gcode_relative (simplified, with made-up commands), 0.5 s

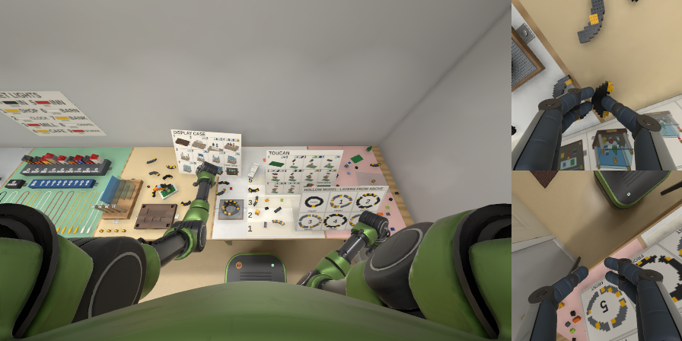R 223 -499 132, 0 0 -100, 54 84 0, 23, tips 0 -21 146, 12 19 147, -12 19 147. L 570 287 64, -1 -1 -100, 59 81 -2, 11, tips 0 15 145, 12 -12 147, -12 -13 146. Base. Head 0 59. Camera 102 1 1006, 51 0 -86, 0 -100 0

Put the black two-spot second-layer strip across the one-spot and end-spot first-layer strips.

T1 G91 G1 X0.1 Y-0.5 Z-0.3 A0.0 B0.0 C0.0 S22.8
T2 G91 G1 X-75.0 Y-100.2 Z3.9 A0.1 B-0.5 C19.2 S0.0
